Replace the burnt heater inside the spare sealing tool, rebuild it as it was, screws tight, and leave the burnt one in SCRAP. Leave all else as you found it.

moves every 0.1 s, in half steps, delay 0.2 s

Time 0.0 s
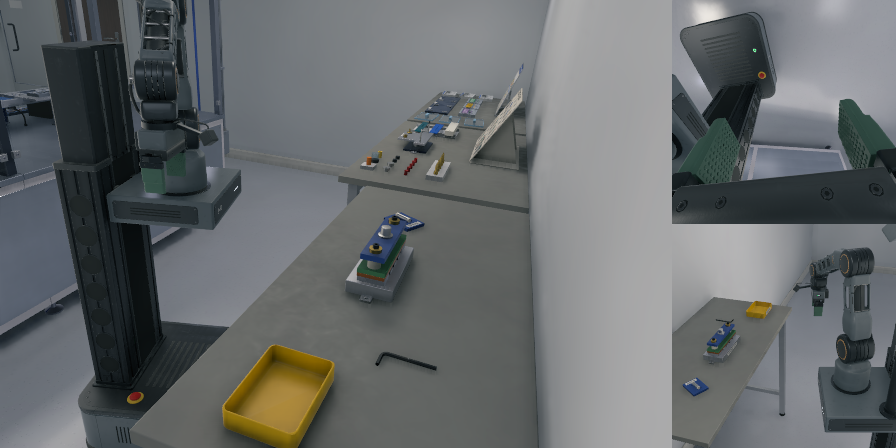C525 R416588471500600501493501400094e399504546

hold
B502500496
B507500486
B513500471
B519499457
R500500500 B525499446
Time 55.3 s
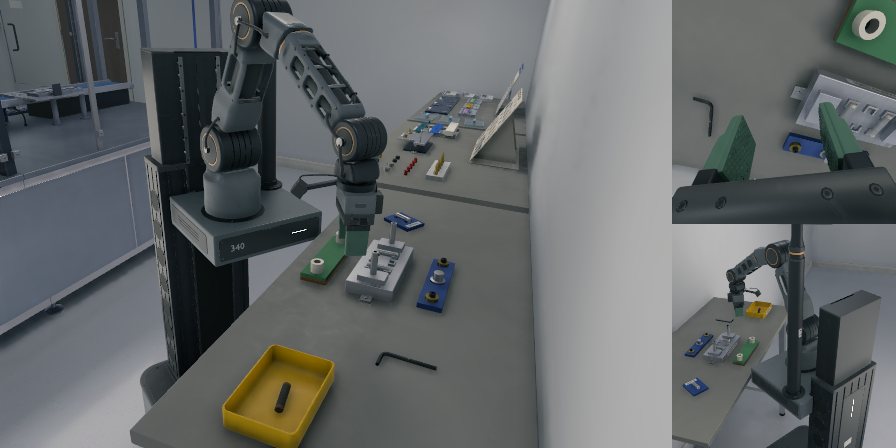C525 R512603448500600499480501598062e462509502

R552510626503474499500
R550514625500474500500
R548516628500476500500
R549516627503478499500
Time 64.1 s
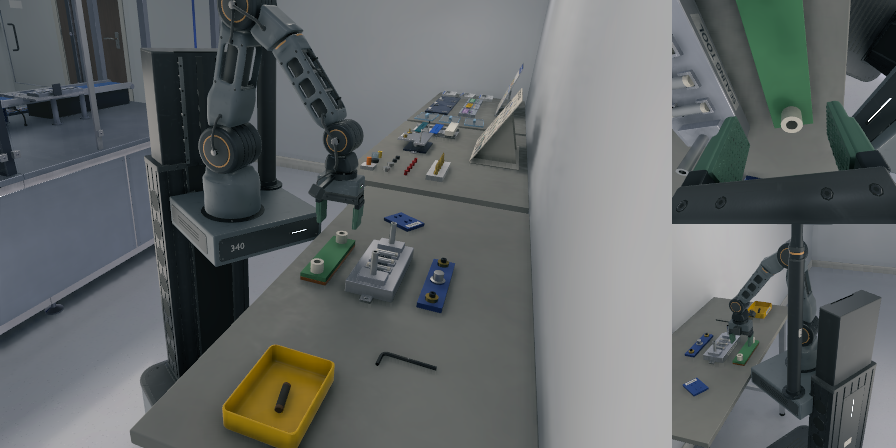C525 R504615493500600500406501535074e451504518

hold
R495512487
R490524473
R489534462
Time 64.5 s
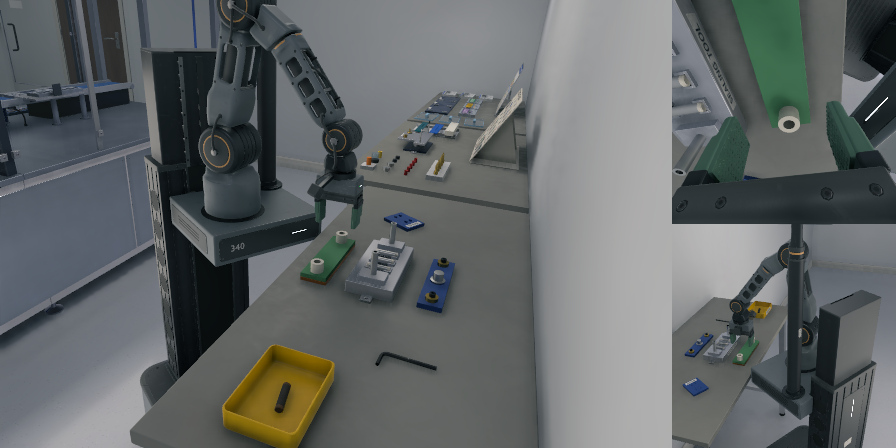C525 R504616492500600500406500535074e452504517

R486542458
R488548468
R494550484
R498544495
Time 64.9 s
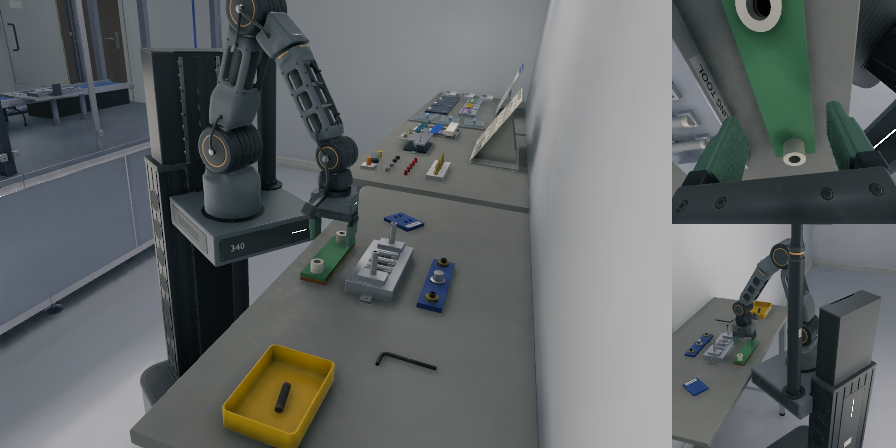C525 R501625484500600500406500535074e459506511

R499532497
R498522499
R500518500
R500512500
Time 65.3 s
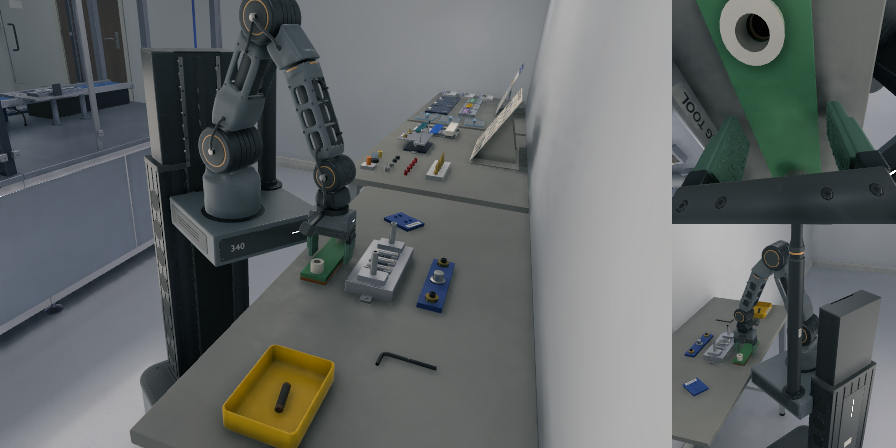C525 R501633484500600500406500535074e465509507

R500506500
R500502500
hold
R500500500500500500460
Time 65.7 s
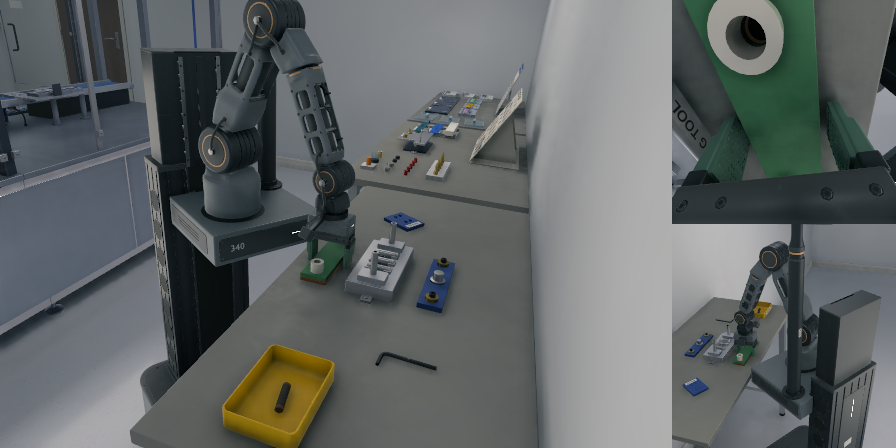C525 R501634484500600500406500535074e467510506

R500500500500500500460
R500500500500500500460
hold
R500500500500500500460
R500500500500500500460
R500500500500500500490
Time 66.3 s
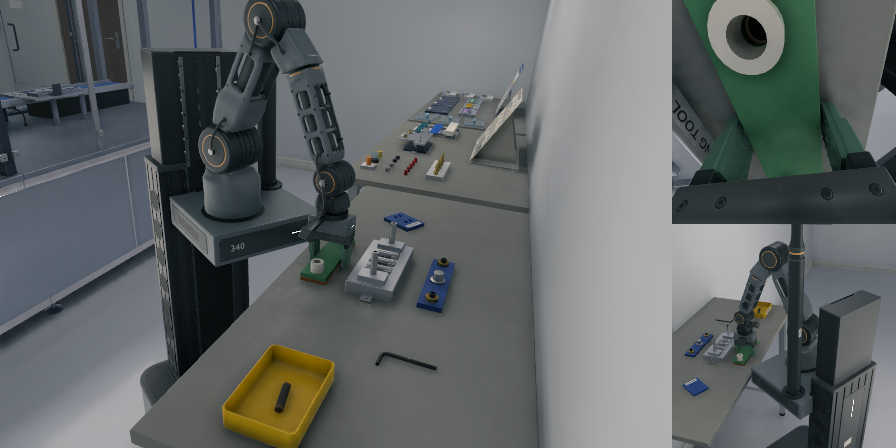C525 R501634484500600500406500535058e467510506

R500500500500500500490
R500500500500500500490
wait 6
R503480499
R505454498
R517424492
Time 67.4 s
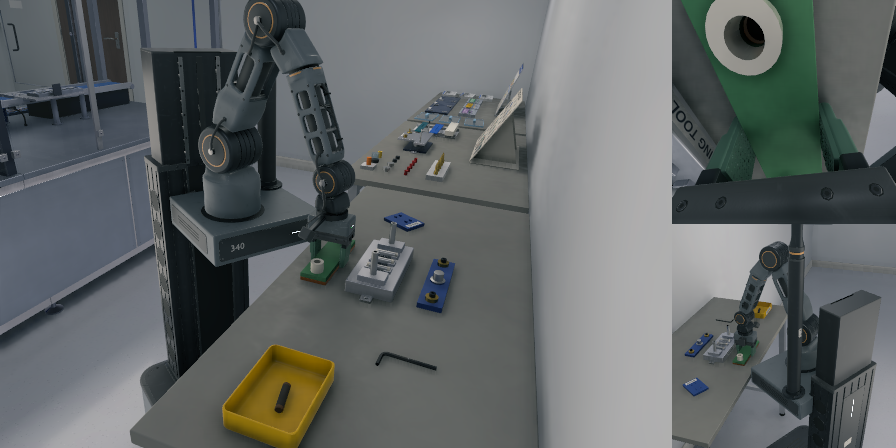C525 R501634484500600500406500535058e466509506

R533404487
R556406480
R571418476
R582434470
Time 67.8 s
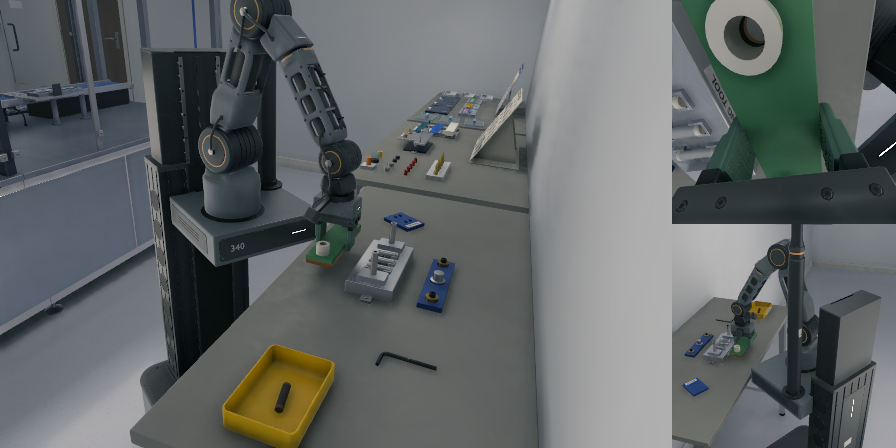C525 R506618481500600500406500535058e457506512

R586452467
R574478473
R555500481
R527512488
